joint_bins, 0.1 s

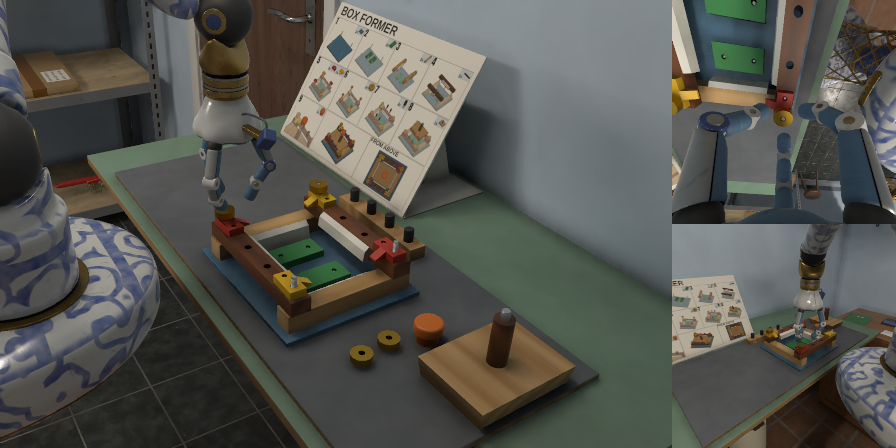R joints -83 52 -91 133 60 67 157, 365 73 132, -1 1 -100, -93 36 1, 39, tips 0 -28 146, 24 13 146, -24 14 146. Torso joints 580. Base. Camera 1 -744 609, 48 71 -51, 84 -54 3

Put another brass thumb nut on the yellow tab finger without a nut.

135 119 132 128 121 120 95 70 128 128 128 128 128 128 128 128 128 128 128 128 128
